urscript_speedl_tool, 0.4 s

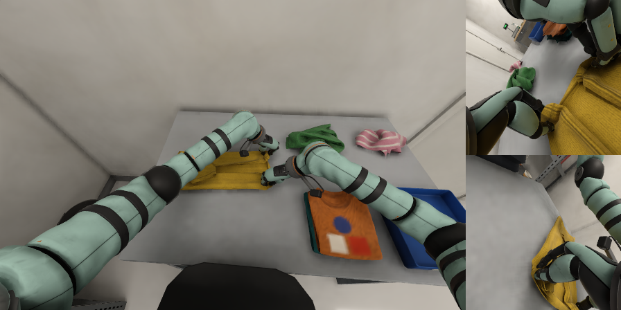R 120 534 287, 0 98 18, -100 -1 6, 0, tips 14 37 105, 18 52 104, 3 42 106. L 126 534 415, 1 98 18, -100 1 0, 0, tips 10 -28 104, 22 -40 105, 3 -42 106. Base. Camera 548, -1 79 61, 100 1 0

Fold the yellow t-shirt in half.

speedl(in_tool([-0.001, 0.003, -0.012, 0.00, 0.00, 0.00]), a=5) # right
rq_move(255) # right
set_thumb([0.000, 0.000, 0.000]) # right
set_index([0.000, 0.000, 0.000]) # right
set_middle([0.000, 0.000, 0.000]) # right
speedl(in_tool([-0.002, 0.002, -0.011, 0.00, 0.00, 0.00]), a=5) # left
rq_move(255) # left
set_thumb([0.000, 0.000, 0.000]) # left
set_index([0.000, 0.000, 0.000]) # left
set_middle([0.000, 0.000, 0.000]) # left
set_base([0.000, 0.000, 0.000])
